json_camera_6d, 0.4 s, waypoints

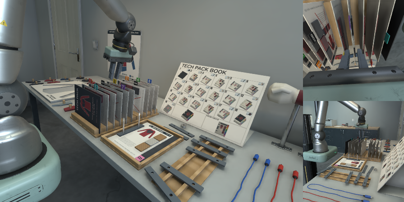R -166 -111 733, -30 85 44, -67 14 -73, 19. Camera 349, 8 -94 -33
{"arm": {"position": [-0.166, -0.111, 0.733], "rotation": [0.674, 0.516, -0.529, -0.674, 0.137, -0.725], "gripper": 0.019}}

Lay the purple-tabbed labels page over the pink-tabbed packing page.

{"arm": {"position": [-0.175, -0.046, 0.752], "rotation": [0.677, 0.514, -0.527, -0.672, 0.138, -0.728], "gripper": 0.019}}
